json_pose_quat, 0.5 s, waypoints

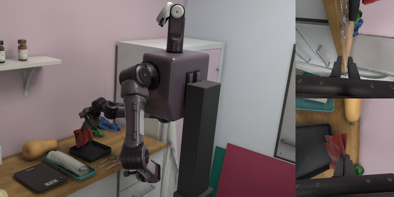R 602 39 1026, 61 -1 -79, 79 4 61, 2. L 251 -25 912, 80 -57 -21, 17 -12 98, 14. Base. Camera -739 1156 1708, 60 -75 -27, -77 -64 6
{"right": {"position": [0.602, 0.039, 1.026], "rotation": [0.235, 0.657, 0.682, 0.220], "gripper": 0.002}, "left": {"position": [0.251, -0.025, 0.912], "rotation": [0.558, 0.691, 0.357, 0.289], "gripper": 0.014}, "base": [0.000, 0.000, 0.000]}

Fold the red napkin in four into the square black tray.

{"right": {"position": [0.605, 0.040, 1.013], "rotation": [0.236, 0.653, 0.684, 0.223], "gripper": 0.003}, "left": {"rotation": [0.558, 0.691, 0.356, 0.289]}, "base": [0.000, 0.000, 0.001]}
